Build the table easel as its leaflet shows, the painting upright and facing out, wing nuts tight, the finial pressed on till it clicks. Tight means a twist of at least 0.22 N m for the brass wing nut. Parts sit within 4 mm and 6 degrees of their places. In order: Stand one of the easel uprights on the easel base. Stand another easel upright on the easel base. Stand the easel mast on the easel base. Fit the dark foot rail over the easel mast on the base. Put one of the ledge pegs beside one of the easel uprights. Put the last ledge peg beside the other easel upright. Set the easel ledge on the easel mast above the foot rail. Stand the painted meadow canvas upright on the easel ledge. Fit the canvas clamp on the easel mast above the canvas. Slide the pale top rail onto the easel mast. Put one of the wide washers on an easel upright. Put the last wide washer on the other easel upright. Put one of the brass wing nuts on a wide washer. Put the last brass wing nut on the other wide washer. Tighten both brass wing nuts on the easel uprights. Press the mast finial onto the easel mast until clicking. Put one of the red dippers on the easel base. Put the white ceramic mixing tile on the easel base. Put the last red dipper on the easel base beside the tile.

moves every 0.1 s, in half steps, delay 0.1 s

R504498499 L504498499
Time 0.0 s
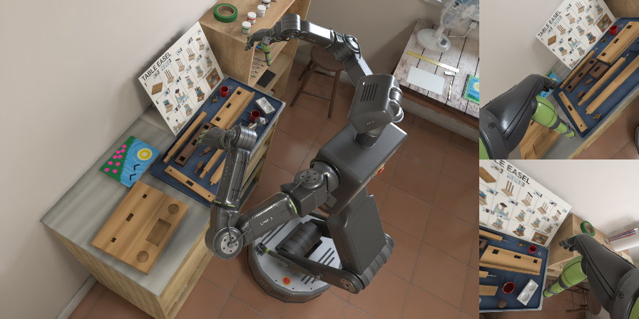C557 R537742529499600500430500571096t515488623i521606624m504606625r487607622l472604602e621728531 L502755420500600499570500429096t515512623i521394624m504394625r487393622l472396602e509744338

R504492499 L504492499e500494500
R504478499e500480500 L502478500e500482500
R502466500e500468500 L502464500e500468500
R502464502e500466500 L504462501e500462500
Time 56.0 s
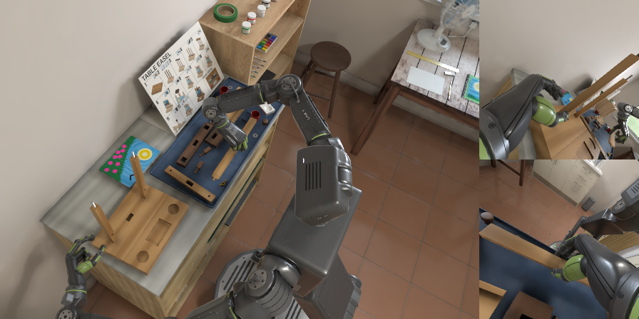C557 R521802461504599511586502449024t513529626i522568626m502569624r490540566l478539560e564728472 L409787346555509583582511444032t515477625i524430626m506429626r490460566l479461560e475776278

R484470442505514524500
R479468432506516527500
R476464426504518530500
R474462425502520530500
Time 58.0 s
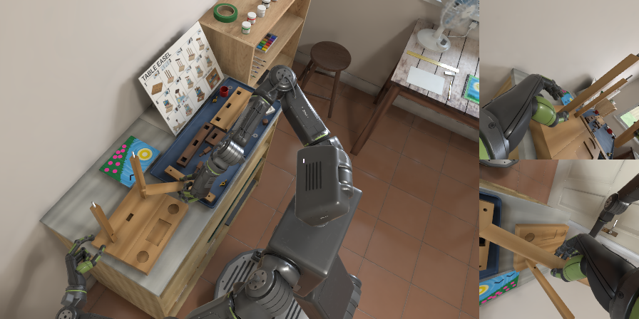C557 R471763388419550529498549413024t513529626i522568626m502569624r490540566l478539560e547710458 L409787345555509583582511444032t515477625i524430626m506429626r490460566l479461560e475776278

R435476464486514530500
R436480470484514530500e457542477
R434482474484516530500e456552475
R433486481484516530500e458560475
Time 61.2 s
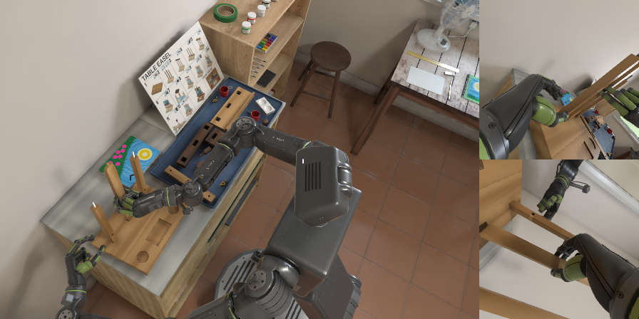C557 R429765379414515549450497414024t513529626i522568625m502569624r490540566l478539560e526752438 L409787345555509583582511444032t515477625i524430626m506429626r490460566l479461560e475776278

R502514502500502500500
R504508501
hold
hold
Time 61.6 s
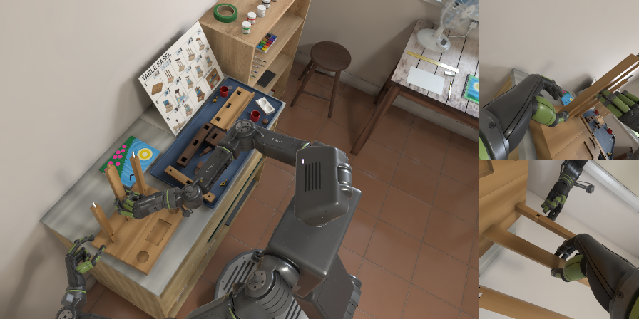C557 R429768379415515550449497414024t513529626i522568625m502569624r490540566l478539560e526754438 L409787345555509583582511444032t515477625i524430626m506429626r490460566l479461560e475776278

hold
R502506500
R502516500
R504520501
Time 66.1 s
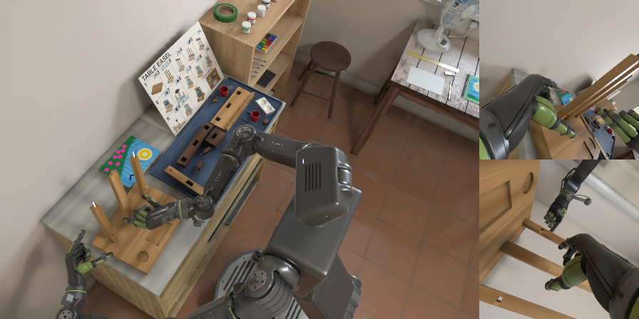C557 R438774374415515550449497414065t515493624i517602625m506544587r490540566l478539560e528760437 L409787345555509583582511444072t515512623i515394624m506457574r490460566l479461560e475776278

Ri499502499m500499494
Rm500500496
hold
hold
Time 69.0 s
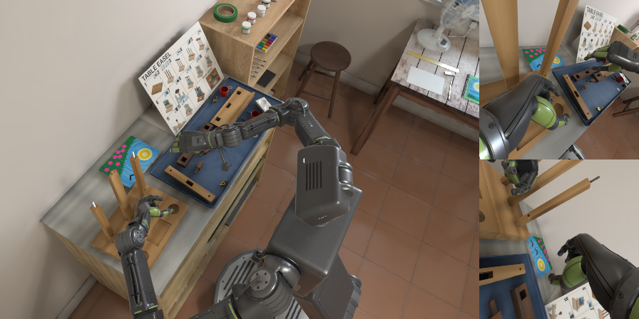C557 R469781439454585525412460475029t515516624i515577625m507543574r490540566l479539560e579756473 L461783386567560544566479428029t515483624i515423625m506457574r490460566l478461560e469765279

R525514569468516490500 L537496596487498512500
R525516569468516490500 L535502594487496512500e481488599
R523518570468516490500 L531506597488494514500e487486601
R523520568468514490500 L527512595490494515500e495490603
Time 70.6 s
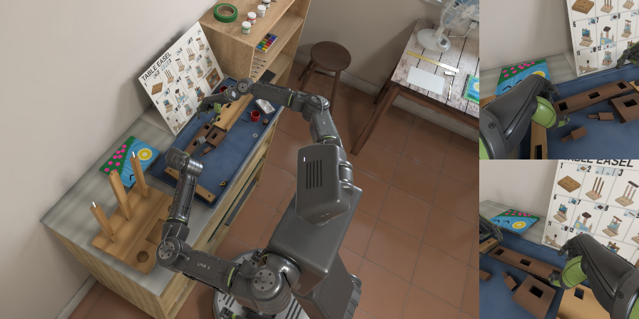C557 R490801493472582450409496542029t515516624i515577625m507543574r490540566l479539560e593757474 L469805443522587544589500455029t515483624i515423625m506457574r490460566l478461560e474769334

R510506513490504499500
R505502505496502499500 L499498496
hold
hold
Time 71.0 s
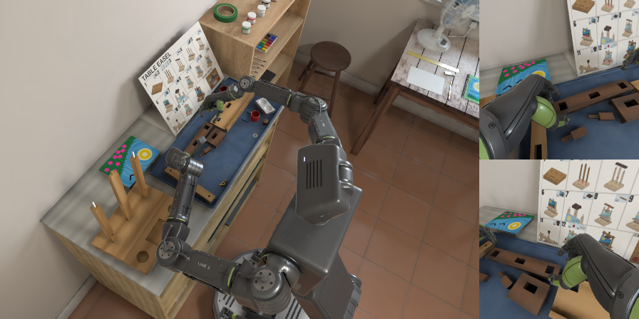C557 R492803495472578445410500545029t515516624i515577625m507543574r490540566l479539560e592758474 L469805443522587544589500455029t515483624i515423625m506457574r490460566l478461560e474769333

hold
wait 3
R499496494 L497498494
hold
hold
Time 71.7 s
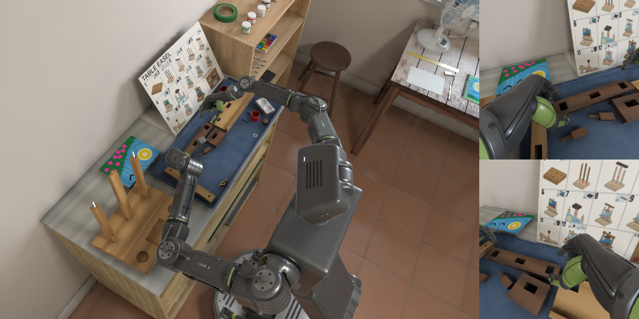C557 R491803495472578445411500545029t515516624i515577625m507543574r490540566l479539560e592758474 L468805443522587544589500455029t515483624i515423625m506457574r490460566l478461560e474769333

hold
R501510494 L497512496e500500502
R501520490 L492524497500498502500e502504502
R501520490 L490522497
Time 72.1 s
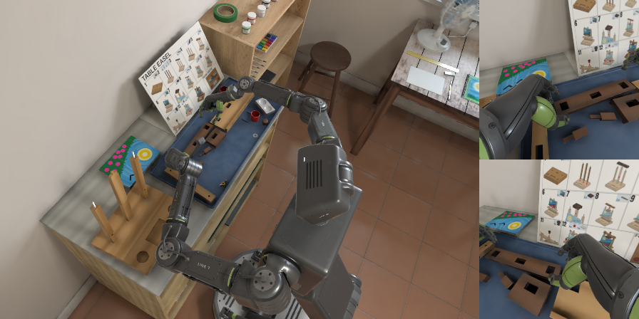C557 R491805495472579445411500545029t515516624i515577625m507543574r490540566l479539560e592759473 L467807443522587544590500455029t515483624i515423625m506457574r490460566l478461560e474769333

R501512492 L496514497
R501504496 L499506496
hold
hold
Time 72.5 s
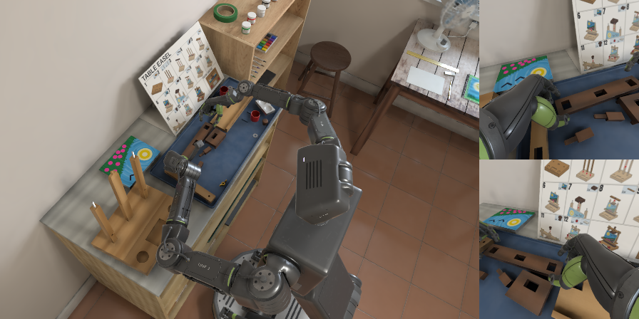C557 R491808494472579445410500545029t515516624i515577625m507543574r490540566l479539560e592760473 L466810442521587545590501456029t515483624i515423625m506457574r490460566l478461560e474770333

hold
hold
R502504498502502498500 L500504500
R502510500 L502510502
R504512499 L502512500
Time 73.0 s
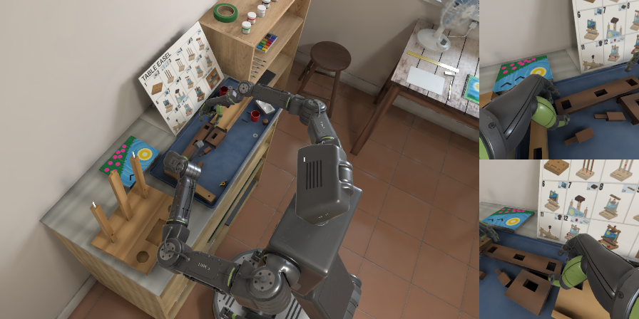C557 R491809494472579446411500545029t515516624i515577625m507543574r490540566l479539560e592760473 L466812443521587544590501456029t515483624i515423625m506457574r490460566l478461560e475771333

R502512500e492502499 L502512498
R496506501
R490498501
R492498501
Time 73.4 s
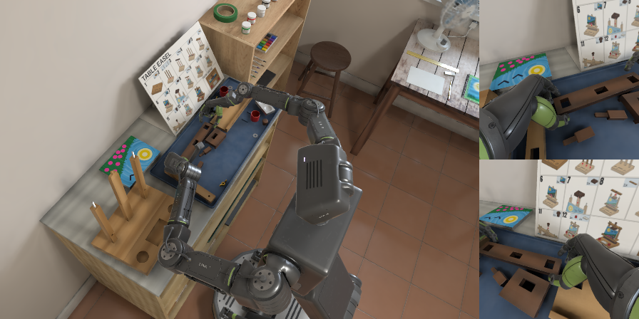C557 R491811495472579445411500545029t515516624i515577625m507543574r490540566l479539560e590760473 L466813443521587545590501456029t515483624i515423625m506457574r490460566l478461560e475771333

R498496498
R503494496
R507494495
R505500495
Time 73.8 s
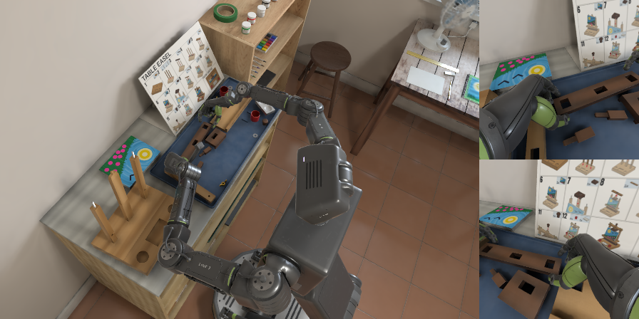C557 R491811495472579446411500545029t515516624i515577625m507543574r490540566l479539560e590760473 L466813443521587545590501456029t515483624i515423625m506457574r490460566l478461560e475771333

R501504496
R499506496
R502506498
R502504498
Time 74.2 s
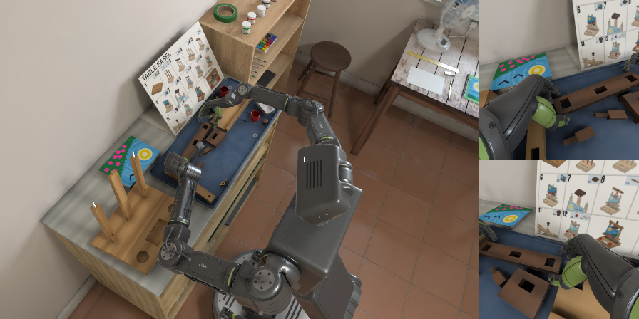C557 R491813495472579445411500545029t515516624i515577625m507543574r490540566l479539560e590761472 L466813443521587545590501456029t515483624i515423625m506457574r490460566l478461560e475771333

hold
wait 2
Rt500505500i500496500 Lt500495500i500504500
hold
Rt500505500i500496500 Lt500495500i500504500
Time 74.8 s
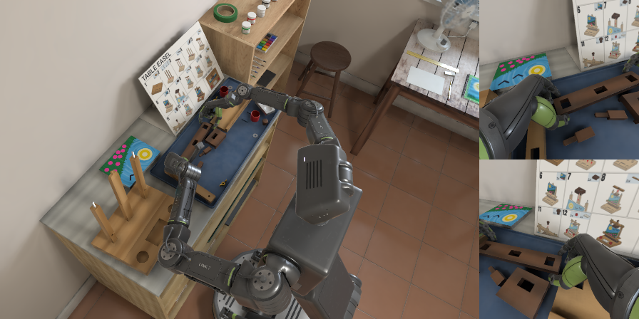C557 R491813495472579445411500545026t515518624i515575625m507543574r490540566l479539560e590761472 L466813443521587545590501456026t515481624i515425625m506457574r490460566l478461560e475771333

Rt500504500i500496500 Lt500496500i500504500
Rt500501500i500499500 Lt500501500i500501500
Rt500505499i500494499m500500499r500500499l500500499 Lt500495499i501505499m500500499r500500499l500500499
Rt501511498i501489498m500500497r500500497l501500497 Lt500489498i501511498m500500497r500500497l501500497
Rt501514497i502486497 Lt501486497i501513497
R502490498m500500497r500500497l501501497 L502492498m500500497r500500497l501499497
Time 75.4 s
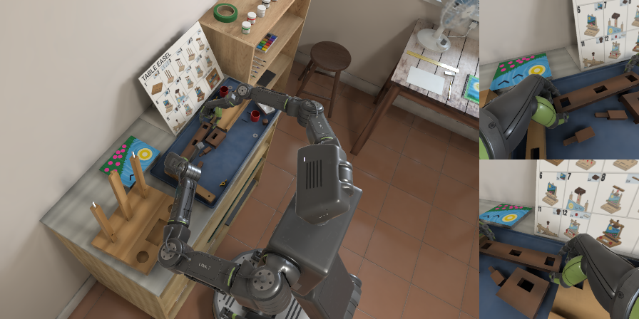C557 R491813495472579445411500545021t515521624i515572625m507543572r490540563l479539557e590761472 L466813443521587545590501456021t515478624i515428625m506457572r490460563l479461557e475771333

R501478496t501515497i502486497m500500497r500500497 L501480496t501486497i502513497m500500497r500500497
R499464496m500500497l500500498 L499466496i502513498m500500497l500500498
R499454496m500500497r500500497l500500498 L499454496m500500497r500500497l500500498
R502454498 L502454498
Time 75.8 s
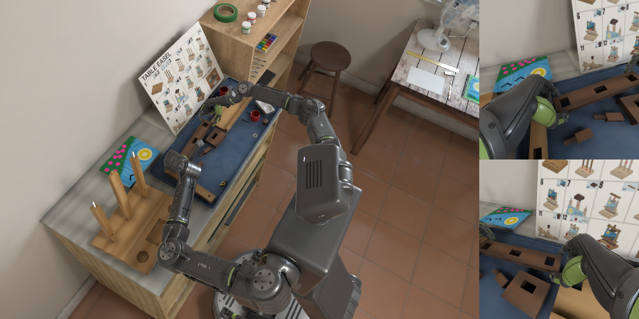C557 R491807494472579446411500545021t515522624i515572625m507544568r490540560l479540555e591758473 L466807443521587545590501456021t515478624i515428625m506456568r490460560l479460555e474769333

R502464498m500500497r500501497l500501498 L502462498m500500497r500499497l500499498
R500476498 L502478498
Rm500500497l500501498 L500488498m500500497r500499498l500499498
R501494496m500501498r500501499
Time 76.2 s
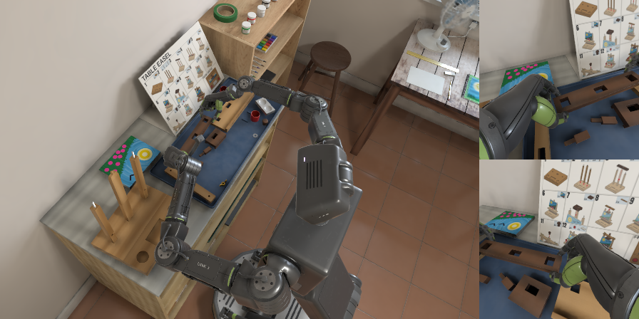C557 R491802495472579446411500545021t515522624i515572625m507544565r490541558l478541552e592757474 L466802443521587545590501456021t515478624i515428625m506456565r490459557l478459552e473767333

R501496496
Lm500499499r499499499
Rm500501499r499501499l500501499
hold
R503484494 L503484494
R507458491 L507460491e490478501
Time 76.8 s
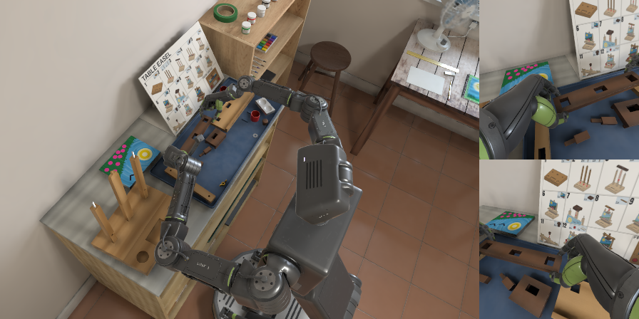C557 R491802494472579445411500545021t515522624i515572625m507545563r490542556l478542551e593756474 L466802443521587544590500456021t515478624i515428625m506455563r490458556l478459551e473767333

R510434487 L510434487500500500500e484464502
R512416482 L514418482
R511408476 L511410476
R509402473e515462506 L507406473
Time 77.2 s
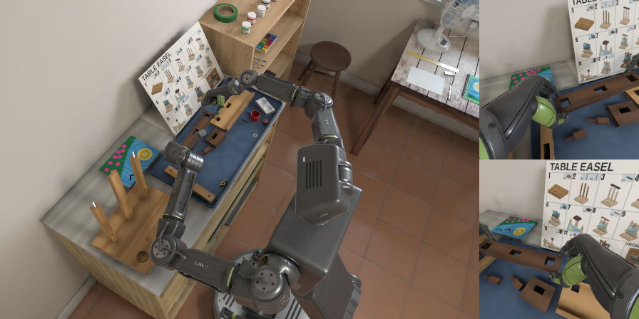C557 R493787492472579446411500546021t515522624i515572625m507545563r490542556l478542551e598749475 L469787440521587545590501456021t515478624i515428625m506455563r490458556l478459551e469759332

R504402469e509464505 L504404469
R500406466e501472504 L502406466
R495406462e496476503 L495406462
R492408457e490476503 L491408459
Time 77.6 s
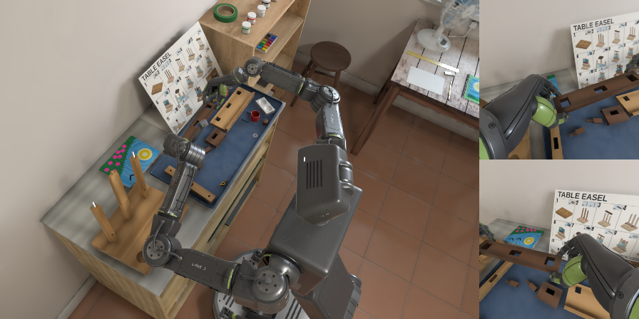C557 R494766485472579446411500546021t515522624i516572625m507545563r490542556l478542551e599742476 L469767434521587545590501456021t515478624i516428625m506455563r490458556l478459551e465749329

R486412453 L486412453498500500500
R481416448 L483416450
R477418445 L477418445
R472424441 L472424441e487460463
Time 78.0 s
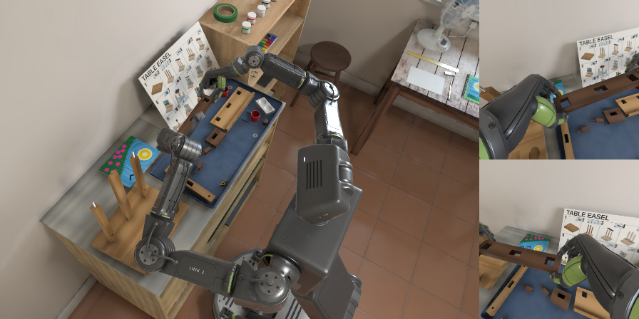C557 R490747475472579446411500546021t515522624i516572625m507545563r490542556l478542551e594737477 L466748424521587544590500456021t515478624i516428625m506455563r490458556l478459551e462740323

R467426436 L468428438e486460457
R465432434 L463434436
R461440431 L459438433
R454442429e438466492 L454442429
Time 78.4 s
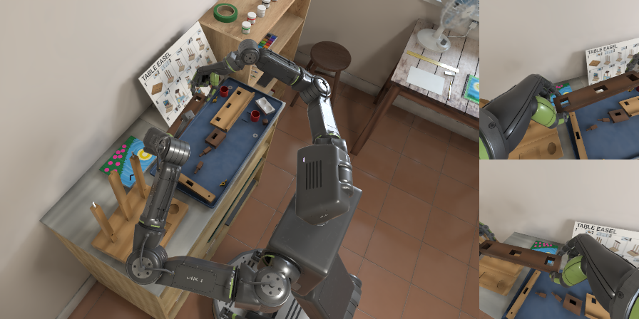C557 R483732462472579446411500546021t515522624i515572625m507545563r490542556l478542551e583732476 L458733410521587544590500456021t515478624i516428625m506455563r490458556l478459551e460733313

R450450428e438464488 L452450428t502487497r500499499
R450456424 L448456426
R448464424 L446462426
R445466422498500500500 L444464425
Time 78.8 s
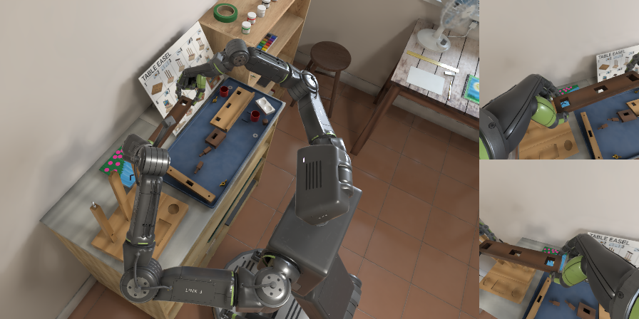C557 R472722446473579446411501546021t515522624i515572625m507545563r490542556l478542551e569725473 L447722394521587544590500456021t515478624i516428625m506455563r490457556l478459551e459730302

R443470423 L442472425
R441476423 L442478425
R439484423 L440482425498500500500
R439490423e434474458 L438488425
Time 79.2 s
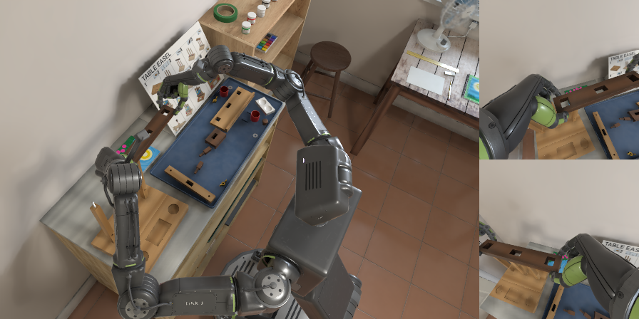C557 R458717429473579445411501546021t515522624i515572625m507545563r490542556l478542551e553720465 L434717377522587544590500456021t515478624i516428625m506455563r490457556l478459551e460729292

R440494427 L440494427
R442500429 L442500431
R447508436 L447508438
R457512447 L455512449500500500500
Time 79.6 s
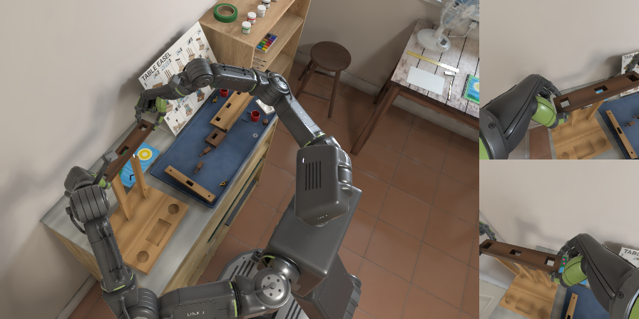C557 R445717413473579445411501546021t515522624i515572625m507545563r490542556l478542551e540716455 L421717361522587544590500456021t515478624i516428625m506455563r490457556l478459551e461730284

R471514463 L469514464
R485514480 L485514480
R495510491 L495508493
hold
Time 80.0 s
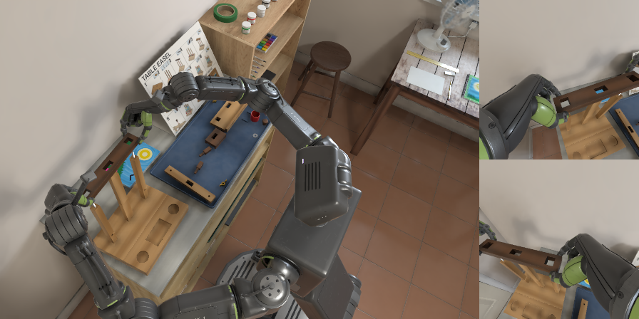C557 R438720405473579445411501546021t515522624i515572625m507545563r490542556l478542551e536717451 L414720354522587544590500455021t515478624i516428625m506455563r490457556l478459551e462731281

hold
R504498499
hold
hold
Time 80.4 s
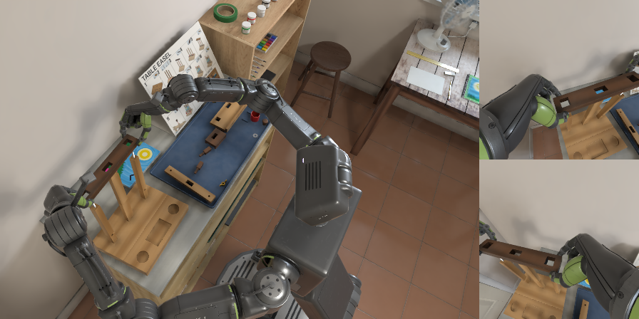C557 R438720405473579445411501546021t515522624i515572625m507545563r490542556l478542551e536717451 L414720354522587544590500456021t515478624i516428625m506455563r490457556l478459551e462731281

hold
hold
R508506503 L510508503
R513516504500500502500 L517518504t503487498
R510524503 L512524502e504516485
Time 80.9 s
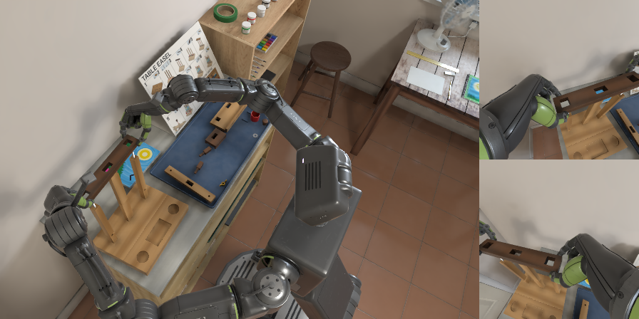C557 R439722405472579445411501546021t515522624i515572625m507545563r490542556l478542551e537718452 L415722354522587544590500456021t515478624i516428625m506455563r490457556l478459551e462733280

R506528501e507512509 L506526501e504514483
R502530500 L504530501
R502528500 L504528501
R504528499 L504528501
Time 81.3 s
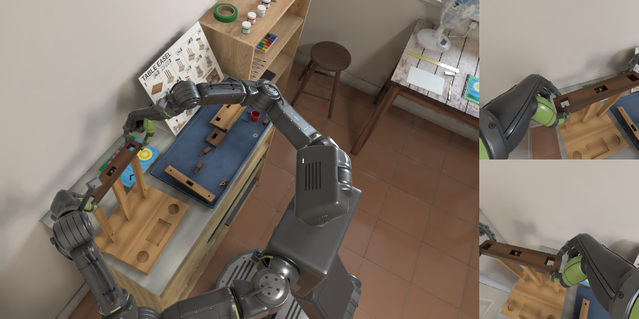C557 R439728406472579445411500546021t515522624i515572625m507545563r490542556l478542551e538721454 L416728354522587544590500456021t516478624i516428625m506455563r490457556l478459551e463737276

R504526501 L504526501
R504518501 L504518501
R504512499 L504510501
hold
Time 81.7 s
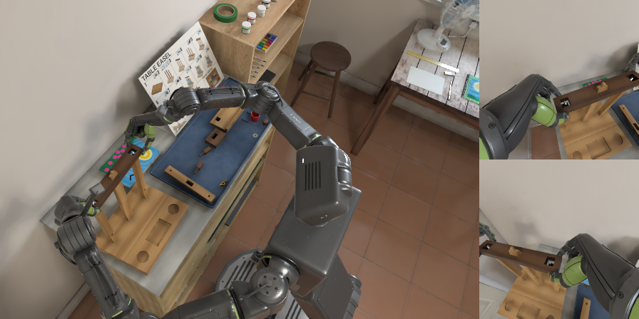C557 R439734406472579445411500546021t515522624i515572625m507545563r490542556l478542551e539724455 L416734354522587544590500456021t516478624i516428625m506455563r490457556l478459551e464739274

hold
hold
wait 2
R504504499 L504504501
R504510499 L504510501
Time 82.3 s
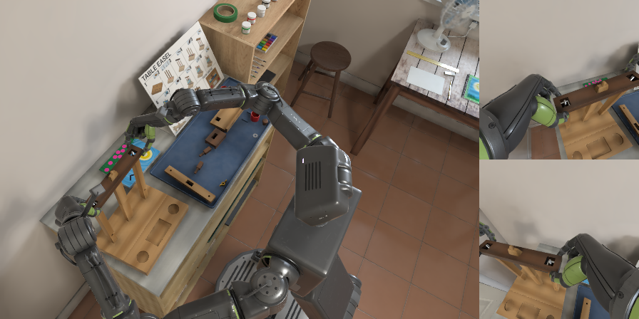C557 R439734406472579445411500546021t515522624i515572625m507545563r490542556l478542551e539725456 L416734354522587544590500456021t516478624i516428625m506455563r490457556l478459551e464740274

R504514499 L502512502
R504514499 L502512502
L504508501500500502500
R504502499
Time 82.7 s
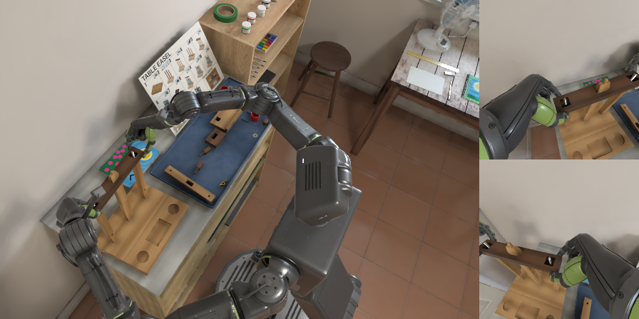C557 R439738406472579445411500546021t515522624i515572625m507545563r490542556l478542551e539726456 L415738354522587544590500456021t516478624i516428625m506455563r490457556l478459551e465741273

hold
hold
R504514501 L504514501
R504532501 L504532501
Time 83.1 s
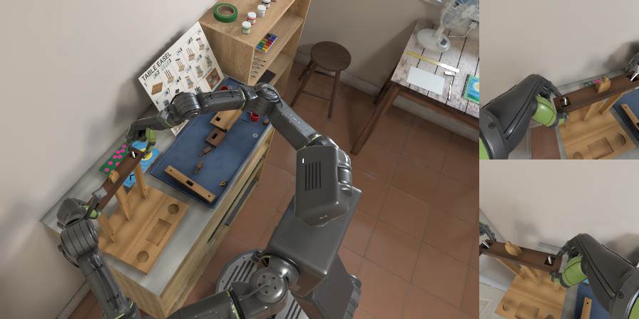C557 R439738406472579445411500546021t515522624i515572625m507545563r490542556l478542551e539727456 L416738354521587544590501456021t516478624i516428625m506455563r490457556l478459551e465742273

R502550500 L502550502
R504560499 L502560502
R504566499e505532507 L504566501
R504566501 L504566501
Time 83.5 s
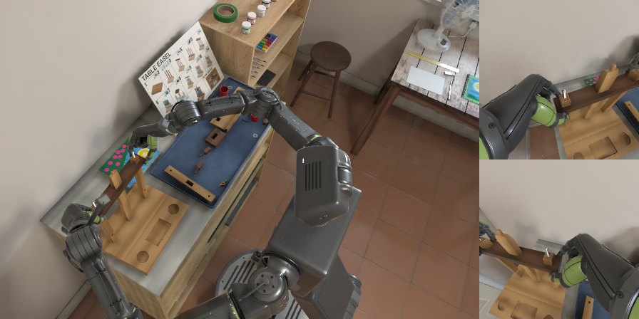C557 R439750406472579445411500546021t515522624i515572625m507545563r490542556l478542551e540734458 L415750354521587544590501456021t515478624i516428625m506455563r490457556l478459551e468748269

R504566501 L504566501
R504568499 L504568501
R504566499 L504566501500500500500
R504568499 L504566501
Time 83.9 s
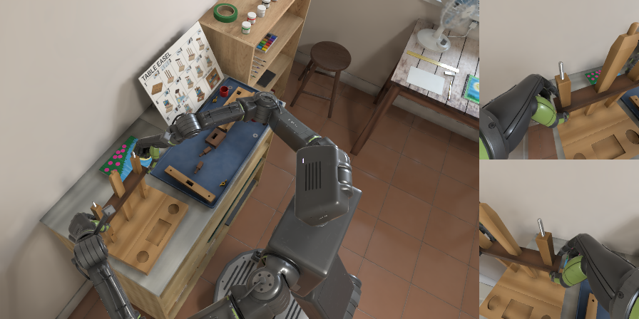C557 R440766406472579445411500546021t515522624i515572625m507545563r490542556l478542551e542743459 L415766354521588544590501456021t515478624i516428625m506455563r490457556l478459551e471754265

R504568499e504532497 L504566501e511518491
R504568499e504530497 L504568501
R504566499 L504566501
R504568499 L504566501
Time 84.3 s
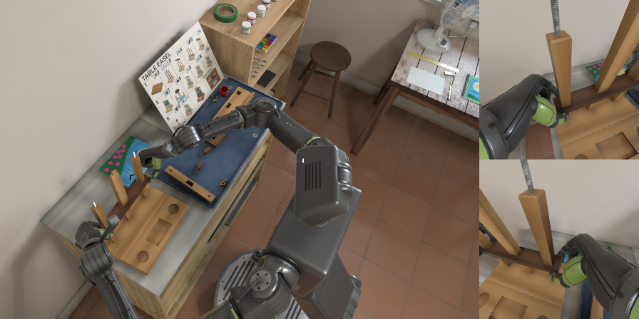C557 R440781406472579446411500546021t515522624i515572625m507545563r490542556l478542551e543750458 L415782354521588544590501456021t515478624i516428625m506455563r490457556l478459551e473759263

R504566499 L502564502
R504564499t502514497r500501500 L504564501
R504558499 L504558501
R504548499 L504546501
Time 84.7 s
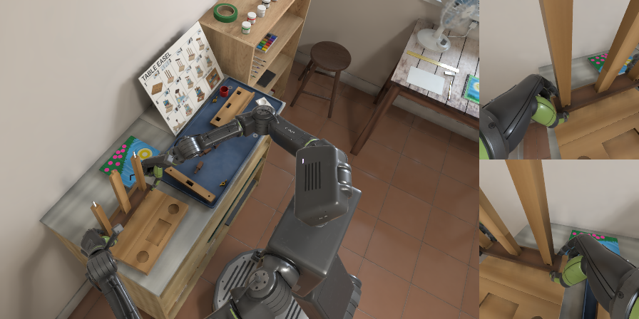C557 R440796406472579445411500546021t515523624i515572625m507545563r490542556l478542551e544758456 L415796354521588544590501456021t515478624i516428625m506455563r490457556l478459551e475763263

R504534499e499512494 L504532501
R504520499 L504520501500500500500
R504508499 L504510501
hold
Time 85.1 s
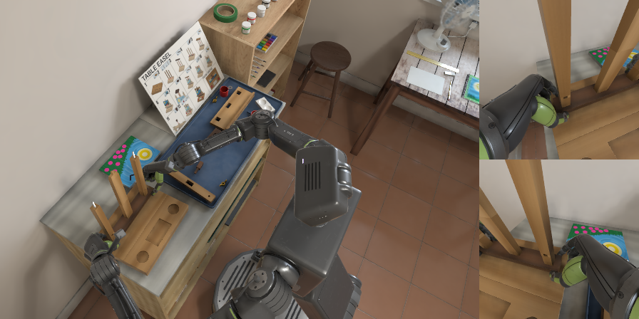C557 R440803406472579446411500546021t516523624i515573625m507545563r490543556l478542551e544760456 L415803354521587544590501456021t516478624i516428625m506455563r490457556l478459551e476766263

R504498499
hold
Rt501509498i501488498 Lt502490498i500510498
R504496501t500503500i500496500 Lt501497499i500503499
Rt500499500i500501500 L504496499t500501500i500499500
R504494503t500497500i500503500 L502496498t500503500i501497500
R507492507t500495500i500504500 L499492496t500505500i500496500
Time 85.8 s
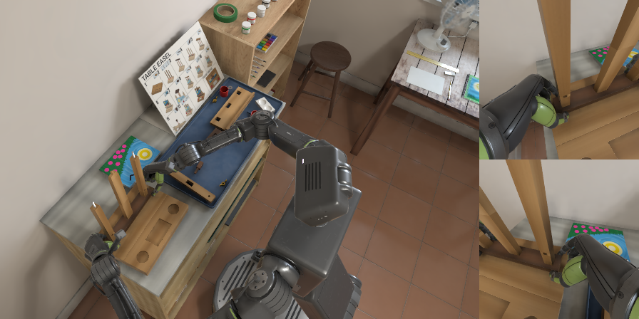C557 R440803406472579445411500546023t516522624i515575626m507545563r490543556l478542551e544760456 L415803354521587544590501455023t515479624i515426625m506455563r490457556l478459551e476765263

R511482519t500491500i500508500m500499505r500499502l501498503 L494482485t500509500i500492500m500501505r500500503l500501502
R516472530i500506500m500498507r500498506l500499503 L488472471i500494500m500500506r500501504l501502505
R521466538i500502500m500498507r500499504l501498506 L483466462i500497500m500500506r500502507l500501504
R521468538m500500506l500499504 L483466462m500500506r500501504
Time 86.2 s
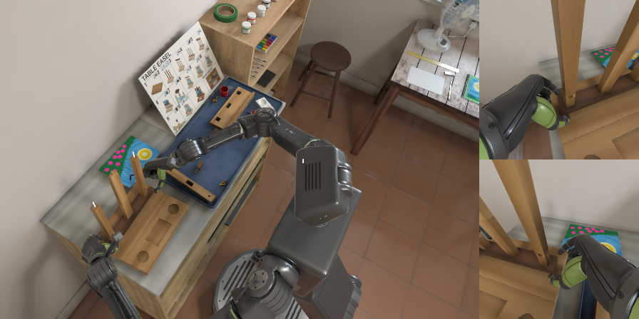C557 R442799411472579446411500546034t515514624i515582626m507544568r490541560l478541553e548757460 L413800349521587544590501456035t515487624i515419625m506456568r490458559l478460555e477763261

R516474530m500500504r500500502 L488474471r500499503l500500502
R513480521m500500503l500500502 L493482481m500500503r500500502
R508488511r500500502 L497488490r500500502l501500502
Rr500500502l501500502 Lm500500501
